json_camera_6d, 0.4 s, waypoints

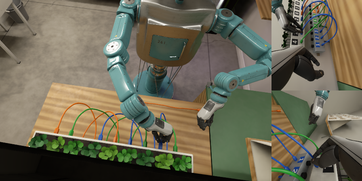R 104 205 659, 4 78 63, 99 7 -15, 0, tips 15 38 124, 16 56 126, 7 45 62. L 325 164 740, 27 80 53, 84 -46 27, 8, tips 15 -30 124, 15 -64 126, 6 -44 74. Base. Camera 975, 3 -44 -90
{"right": {"position": [0.104, 0.205, 0.659], "rotation": [0.166, -0.622, 0.766, 0.985, 0.075, -0.152], "gripper": 0.000, "thumb": [0.015, 0.038, 0.124], "index": [0.016, 0.056, 0.126], "middle": [0.007, 0.045, 0.062]}, "left": {"position": [0.325, 0.164, 0.740], "rotation": [-0.461, -0.376, 0.804, 0.845, -0.464, 0.267], "gripper": 0.008, "thumb": [0.015, -0.030, 0.124], "index": [0.015, -0.064, 0.126], "middle": [0.006, -0.044, 0.074]}, "base": [0.000, 0.000, 0.000]}

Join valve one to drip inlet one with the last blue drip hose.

{"right": {"position": [0.101, 0.210, 0.661], "rotation": [0.180, -0.412, 0.893, 0.984, 0.085, -0.159], "gripper": 0.000, "thumb": [0.017, 0.056, 0.117], "index": [0.019, 0.038, 0.119], "middle": [0.007, 0.046, 0.062]}, "left": {"position": [0.325, 0.165, 0.740], "rotation": [-0.461, -0.377, 0.804, 0.845, -0.464, 0.267], "gripper": 0.008, "thumb": [0.015, -0.031, 0.124], "index": [0.015, -0.064, 0.126], "middle": [0.006, -0.044, 0.074]}, "base": [0.000, 0.000, 0.000]}
